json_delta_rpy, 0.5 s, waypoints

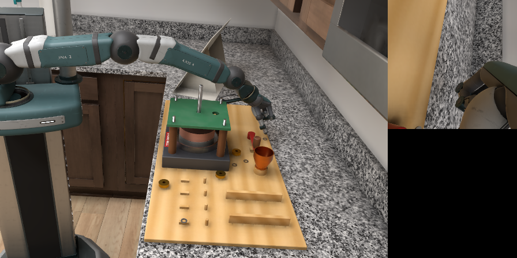R 183 826 960, 52 29 -81, -53 85 -3, 10, tips 15 16 124, 20 41 64, 5 40 64. Base. Camera 1145 179 1556, -82 31 -49, 31 95 8

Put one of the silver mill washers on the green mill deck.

{"arm": {"position": {"x": 0.5, "y": 1.7, "z": -20.8}, "rotation": {"roll": 0.0, "pitch": -0.1, "yaw": -0.1}, "thumb": {"thumb_x": 0.0, "thumb_y": 0.1, "thumb_z": 0.0}, "index": {"index_x": 0.5, "index_y": 0.6, "index_z": -0.6}, "middle": {"middle_x": 0.0, "middle_y": 0.1, "middle_z": 0.0}}, "base": {"forward": -0.2, "left": 0.0, "turn_left": 0.0}}
